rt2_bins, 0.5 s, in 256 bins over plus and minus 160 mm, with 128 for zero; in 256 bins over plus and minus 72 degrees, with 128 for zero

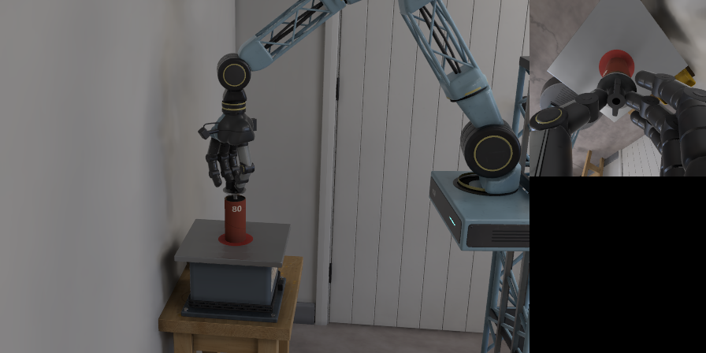R 703 -1 340, 0 0 -100, 58 -82 0, 20, tips 0 -25 176, 30 30 178, 0 19 177, -30 30 178. Camera 627 1778 952, 0 -95 -32, -100 0 1

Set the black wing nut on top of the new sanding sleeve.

0 127 127 125 129 130 128 246 128 128 128 128 128 128 128 128 128 128 128 128
